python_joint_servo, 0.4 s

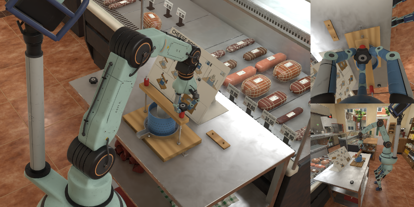R joints 2 16 102 -1 55 -124, 461 -19 238, -1 -2 -100, -55 83 -1, 36, tips 0 -26 146, 24 13 146, -22 13 145. Torso joints 282. Base. Camera -681 -740 1388, 61 46 -65, 63 -78 4
arm.servo_j([0.027, 0.277, 1.779, -0.023, 0.963, -2.169])
arm.gripper.move(0.036)
arm.move_thumb(0.000, -0.026, 0.146)
arm.move_index(0.024, 0.013, 0.146)
arm.move_middle(-0.022, 0.013, 0.145)
torso.move(0.282)
base.move(0.000, 0.000, 0.000)

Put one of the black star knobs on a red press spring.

arm.servo_j([0.028, 0.275, 1.782, -0.017, 0.958, -1.300])
arm.gripper.move(0.021)
arm.move_thumb(0.000, -0.009, 0.139)
arm.move_index(0.003, 0.003, 0.136)
arm.move_middle(-0.006, 0.002, 0.137)
